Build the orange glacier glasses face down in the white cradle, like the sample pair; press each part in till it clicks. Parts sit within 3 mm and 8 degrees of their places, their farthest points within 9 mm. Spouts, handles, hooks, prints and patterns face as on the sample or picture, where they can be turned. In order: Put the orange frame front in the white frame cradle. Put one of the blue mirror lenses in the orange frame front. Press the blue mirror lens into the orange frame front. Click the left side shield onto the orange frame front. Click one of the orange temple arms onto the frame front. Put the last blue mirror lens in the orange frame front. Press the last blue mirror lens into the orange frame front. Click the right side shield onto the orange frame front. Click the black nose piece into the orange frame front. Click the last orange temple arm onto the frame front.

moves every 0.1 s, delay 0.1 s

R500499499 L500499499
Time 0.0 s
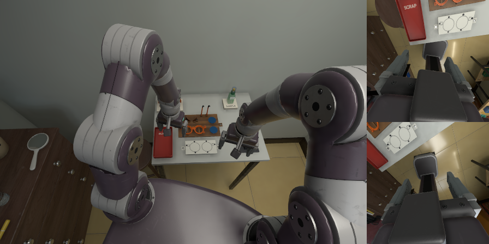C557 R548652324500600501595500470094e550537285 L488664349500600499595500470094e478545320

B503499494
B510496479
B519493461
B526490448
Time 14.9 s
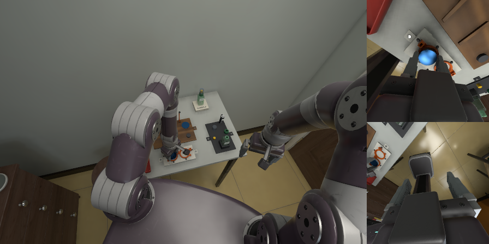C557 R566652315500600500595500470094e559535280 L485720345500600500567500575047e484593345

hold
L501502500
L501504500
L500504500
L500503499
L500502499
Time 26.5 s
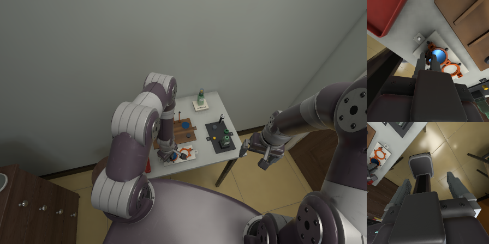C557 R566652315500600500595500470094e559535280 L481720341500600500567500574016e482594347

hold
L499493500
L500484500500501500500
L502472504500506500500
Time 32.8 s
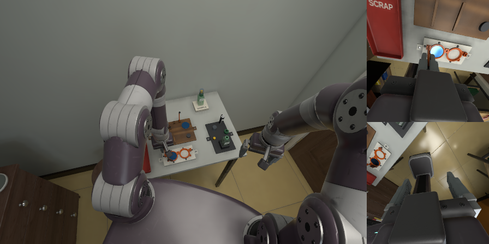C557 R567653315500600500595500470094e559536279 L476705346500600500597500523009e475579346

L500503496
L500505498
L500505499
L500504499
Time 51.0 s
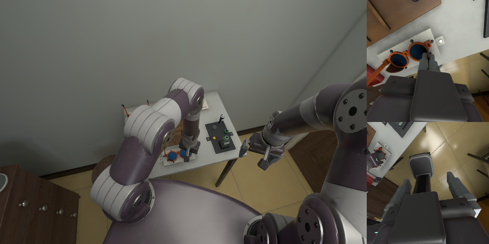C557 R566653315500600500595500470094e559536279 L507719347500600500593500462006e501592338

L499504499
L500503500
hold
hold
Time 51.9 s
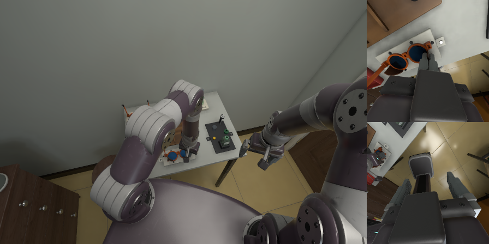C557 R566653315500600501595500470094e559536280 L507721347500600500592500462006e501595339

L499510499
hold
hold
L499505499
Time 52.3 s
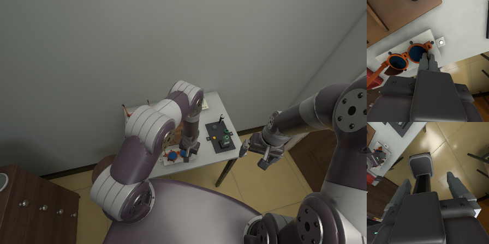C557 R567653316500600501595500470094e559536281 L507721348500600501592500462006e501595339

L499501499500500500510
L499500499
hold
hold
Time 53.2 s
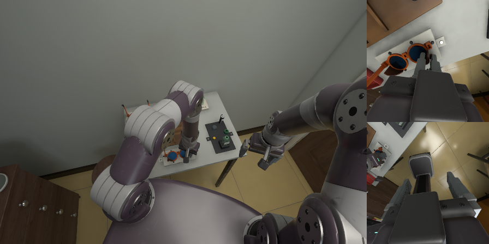C557 R566653315500600500595500470094e559536279 L507721347500600500592500462016e501595338

L500493499
L499485499
L498473501
L495466505
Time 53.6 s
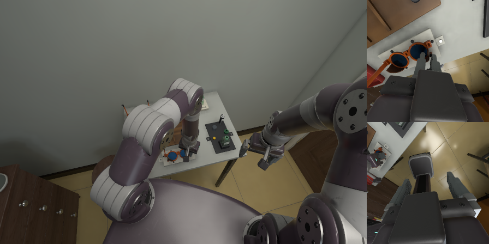C557 R566653315500600500595500470094e559536279 L507717347500600501592500462016e501592337

L488469514499498500500
L481479524499496500506
L473492533499492500500
L467502537500488500500
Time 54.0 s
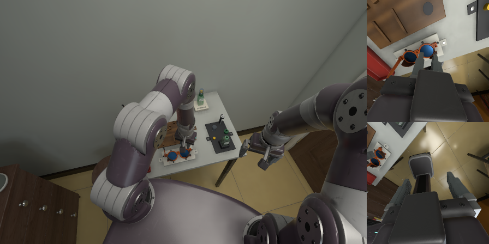C557 R566653315500600500595500470094e559536280 L500706357500600500594500467022e492582341

L462507537500486501500
L459507535501485501500
L457507534501485501500
L457507532501485500500
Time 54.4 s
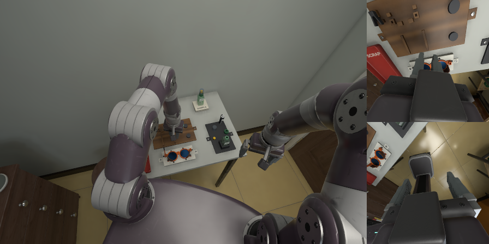C557 R566653315500600500595500470094e559536279 L486709370500600500599500485022e482585346

L456507531501485500500
L455507530501485501500
L455508530500485501500
L458508529500486501500
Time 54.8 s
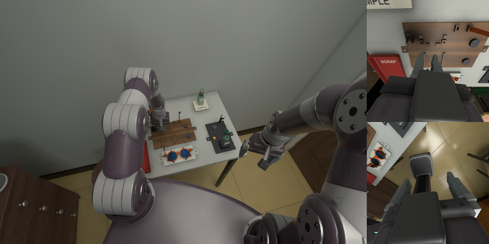C557 R567653315500600500595500470094e559536279 L468712384500600500600500506022e468592351

L465509524501488501500
L473510517501491501500
L485510509501495501500
L496510502
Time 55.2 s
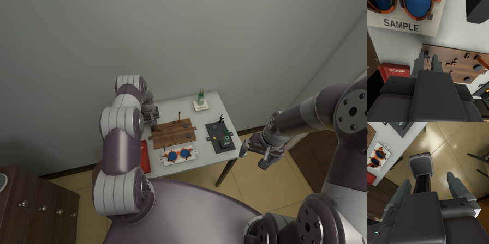C557 R567653315500600500595500470094e559536279 L455717393500600499598500522022e458601353

L500506500501499500500
hold
hold
hold
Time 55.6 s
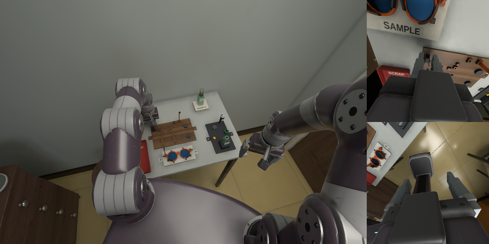C557 R566653315500600500595500470094e559536279 L455719393500600500597500523022e457604354

L501503499
L502507499500499500500
L501508499
L501506499
hold
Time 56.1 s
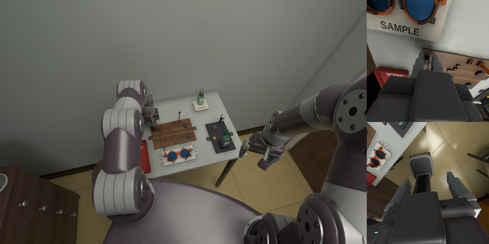C557 R567653315500600500595500470094e559536279 L455721394500600500597500524022e457607354

L500500499
L500499499500500500478
hold
hold
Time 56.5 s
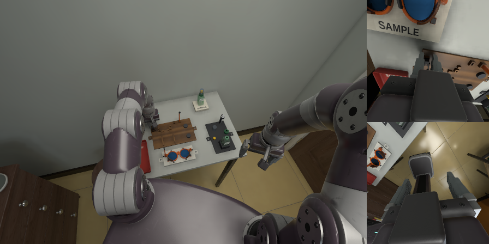C557 R567653315500600500595500470094e559536279 L455723393500600500597500524011e457608354

hold
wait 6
L501493499
L502487497
L509483491
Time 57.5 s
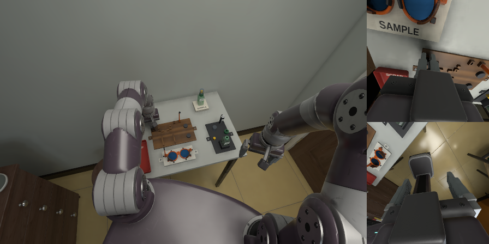C557 R567653315500600500595500470094e559536279 L455721393500600500597500524011e457607354

L517483482
L526487472
L532492465500501500500
L535496461
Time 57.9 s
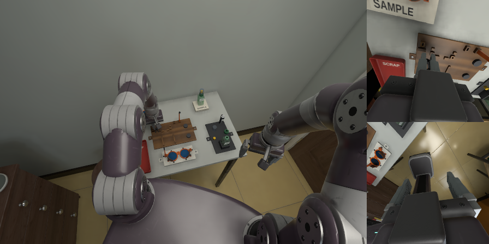C557 R567653315500600500595500470094e559536279 L465715383500600501597500523011e464595352

L536498460
L536500460
L536500461499501500500
L536501461
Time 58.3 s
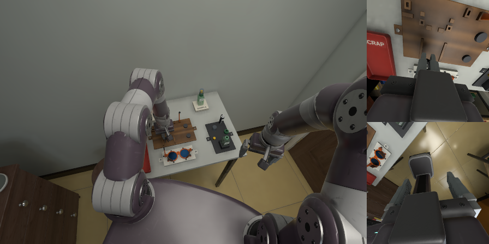C557 R566653315500600500595500470094e559536279 L477715369500600501597500523011e472591349

L535502462
L529503468
L521505475
L512508486
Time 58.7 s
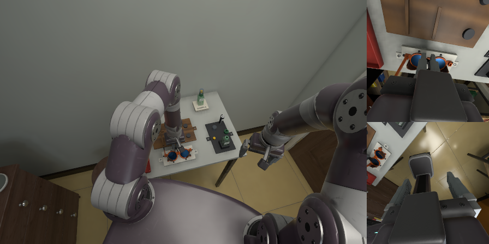C557 R566653315500600500595500470094e559536280 L491716354500600500598501522011e487590343

L504509494
L500506498
hold
hold
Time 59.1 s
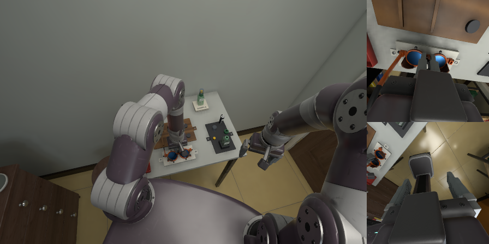C557 R566653315500600500595500470094e559536279 L492719352500600500598500522011e488593343

L500499499
hold
hold
hold
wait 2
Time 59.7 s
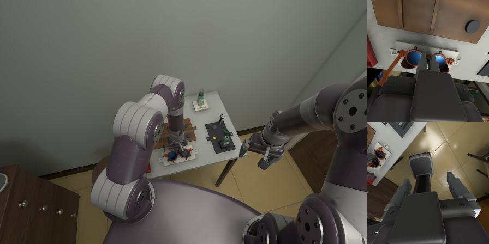C557 R566653315500600500595500470094e559536279 L492719352500600500598500522011e488593343

L499500500
hold
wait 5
L500501498
L500504498
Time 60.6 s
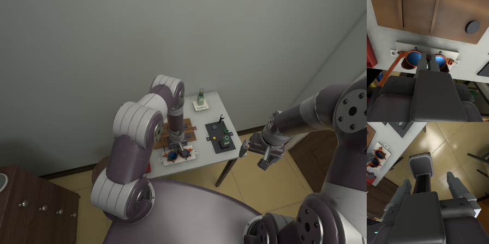C557 R566653315500600500595500470094e559536279 L492719353500600500598500522011e488593343

L500505499
L500505499
hold
hold
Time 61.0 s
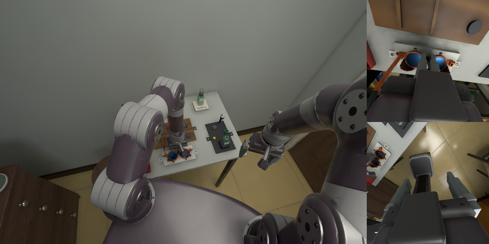C557 R566653315500600500595500470094e559536279 L492721352500600500598501522011e488595343

hold
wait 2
L499502500
L499505500
L499507499
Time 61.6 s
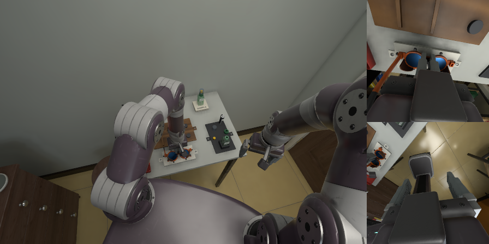C557 R566653315500600500595500470094e559536280 L492721353500600500598500522011e488595343

L499509499
hold
hold
L499504499
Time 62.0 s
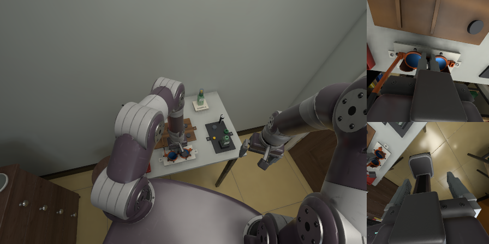C557 R566653316500600501595500470094e559536281 L492722353500600500598500522011e488596344

L499501499500500500510
L499500499500500500509
hold
hold
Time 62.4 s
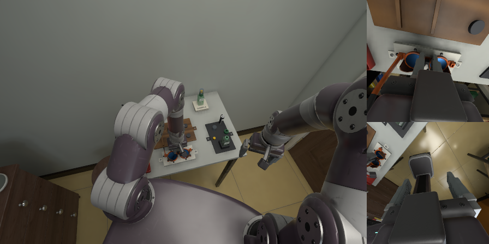C557 R566653315500600500595500470094e559536279 L492722352500600500598501522020e488596343

hold
hold
hold
L500493500
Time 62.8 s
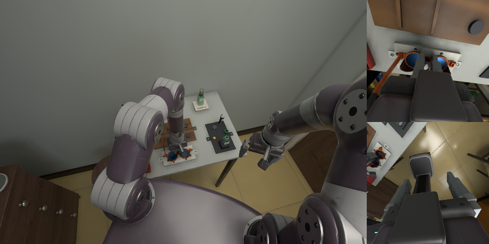C557 R566653315500600500595500470094e559536279 L492722352500600500598500522020e488596343

L500487501
L503482508
L506480519500500500504
L509484532
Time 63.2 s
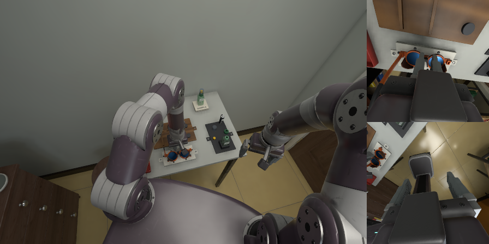C557 R566653315500600500595500470094e559536280 L493715356500600500598500522024e488590343

L512489543
L512494548
L510495550
L504496547501499500500
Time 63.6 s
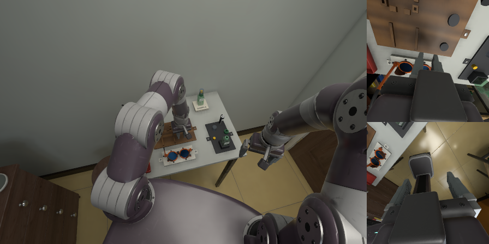C557 R566653315500600500595500470094e559536279 L498712373499600499598501522024e488591345

L499497542
L497498531
L497499519
L497499509
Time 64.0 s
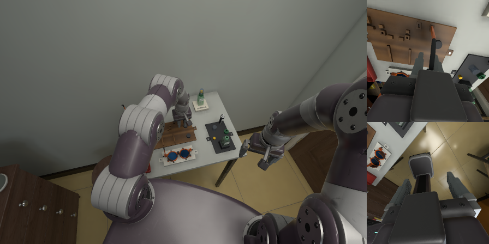C557 R566653315500600500595500470094e559536279 L498712389500600500597501523024e486598349

hold
hold
hold
L498499504500500500495
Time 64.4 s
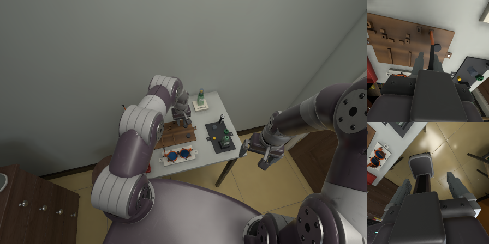C557 R566653315500600500595500470094e559536279 L497712391500600500597500523024e485599350

L496499510
L494499518
L493500523
L493499521
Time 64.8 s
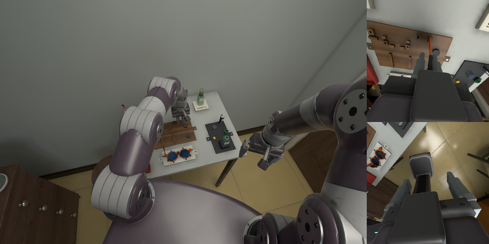C557 R566653315500600500595500470094e559536279 L496712398500600500597500523019e483604352

L495499514
L498498507
hold
hold
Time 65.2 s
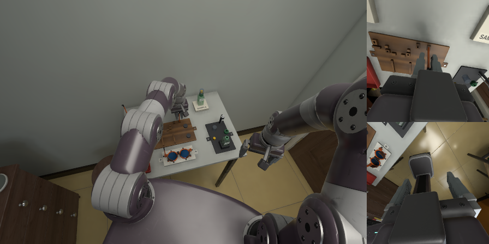C557 R566653315500600500595500470094e559536279 L494712402500600500597500523019e482607352

L500499499500500500481
hold
hold
hold
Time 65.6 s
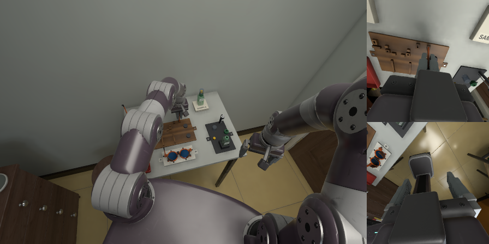C557 R566653315500600500595500470094e559536279 L494712402500600500597500523009e482608352

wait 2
L499495499
L499491499
L500488498
L502487494
L507487482
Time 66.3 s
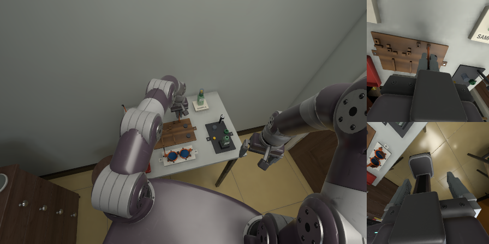C557 R566653315500600500595500470094e559536279 L494709402500600500597500523009e481605352

L512488468
L517490456500501500500
L519492448
L520495444
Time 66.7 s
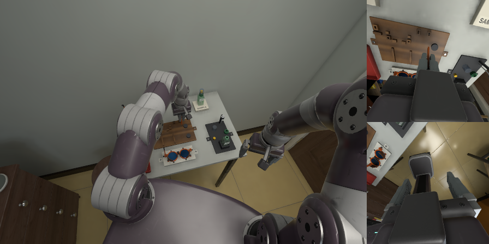C557 R566653315500600500595500470094e559536279 L499704390500600501597500523009e485593349

L519498444
L517502446
L515504450499500499500
L510505461
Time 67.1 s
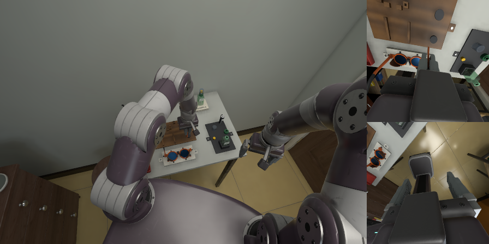C557 R566653315500600500595500470094e559536280 L506703368499600501598500522009e493583341

L506504474
L503502488
L501500496
hold
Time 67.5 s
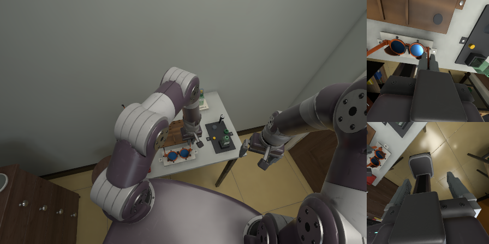C557 R566653315500600500595500470094e559536280 L509705356500600500598500522009e497582337

hold
hold
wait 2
L500500494
L500500490
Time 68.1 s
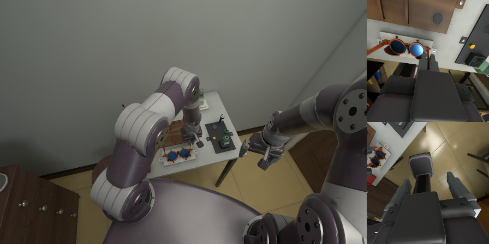C557 R566653315500600500595500470094e559536279 L509705356500600500598500522009e497582337

L500501491
L500501493
L500503496
L500504498
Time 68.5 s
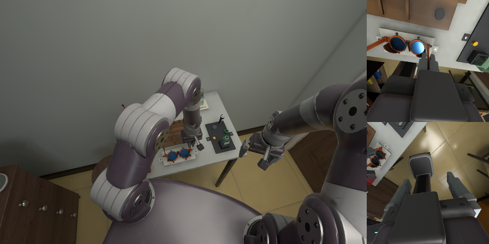C557 R566653315500600500595500470094e559536280 L509706353500600500598500522009e498582336

L500505499
L500505499
hold
L499500499
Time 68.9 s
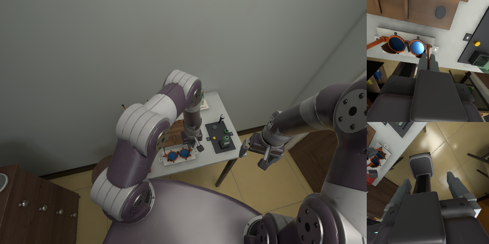C557 R566653315500600500595500470094e559536279 L509708353500600500598500522009e499584336

hold
hold
L500502500
L500505500
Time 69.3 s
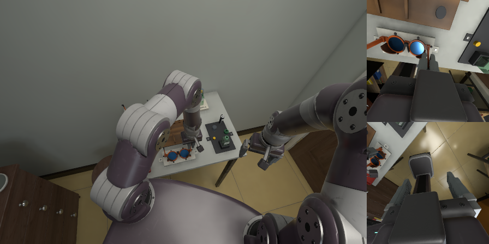C557 R566653315500600500595500470094e559536279 L509708353500600500598500522009e499584336

L499507499
L499509499
hold
L498510498
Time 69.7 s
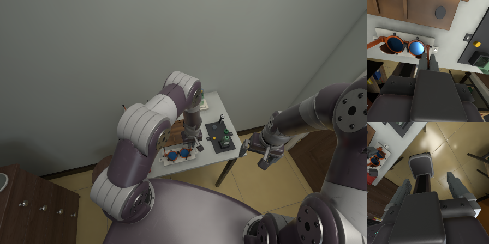C557 R567653316500600501595500470094e559536281 L510709354501600500598500522009e499585338

hold
hold
L498505499
L498501498501500501513
